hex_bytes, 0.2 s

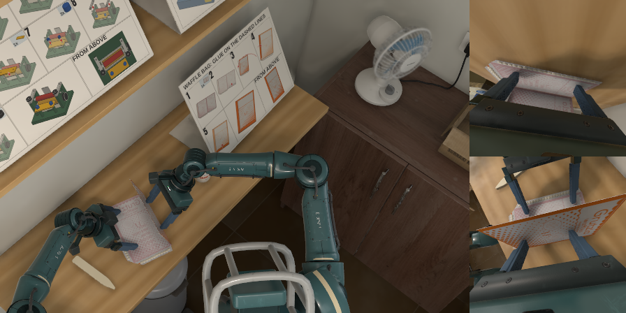R -106 1493 778, -47 84 -27, -50 0 87, 80. L -198 1535 743, 55 78 30, -49 0 87, 109. Base. Camera 1551, 6 84 54, 100 -7 0

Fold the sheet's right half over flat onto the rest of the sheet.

80285B8FB80680B8000037EA7FA7D2800800800012800800800
